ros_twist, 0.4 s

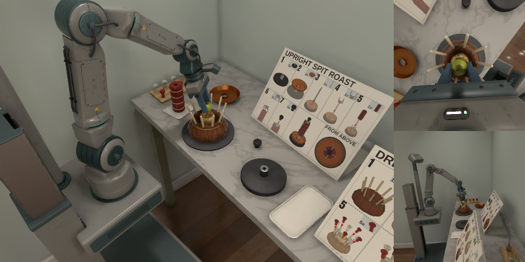R 460 -59 133, 14 -24 -96, -87 -49 0, 36. Base. Camera -141 -687 786, 49 56 -67, 71 -70 -7

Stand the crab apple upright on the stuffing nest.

twist: {linear: {x: 0.001, y: -0.002, z: -0.057}, angular: {x: 0.00, y: 0.00, z: 0.00}}
gripper: {position: 0.032}
cmd_vel: {linear: {x: 0.000, y: 0.000}, angular: {z: 0.000}}
